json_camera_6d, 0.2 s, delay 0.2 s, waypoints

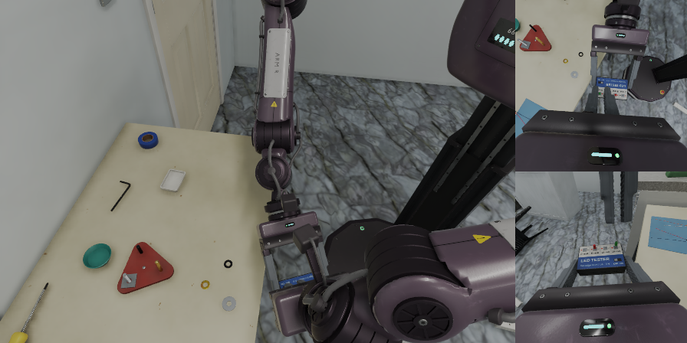R 80 204 587, 23 96 -16, -96 20 -18, 84. L 62 187 505, -15 19 97, 96 -19 19, 10. Camera 698, 1 -65 -76
{"right": {"position": [0.080, 0.204, 0.587], "rotation": [0.142, -0.191, -0.971, -0.964, 0.198, -0.180], "gripper": 0.084}, "left": {"position": [0.062, 0.187, 0.505], "rotation": [-0.224, -0.962, 0.154, 0.963, -0.194, 0.187], "gripper": 0.010}}

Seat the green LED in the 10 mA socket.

{"right": {"position": [0.080, 0.205, 0.587], "rotation": [0.141, -0.191, -0.971, -0.964, 0.198, -0.179], "gripper": 0.075}, "left": {"position": [0.059, 0.212, 0.531], "rotation": [-0.233, -0.959, 0.163, 0.961, -0.201, 0.188], "gripper": 0.010}}
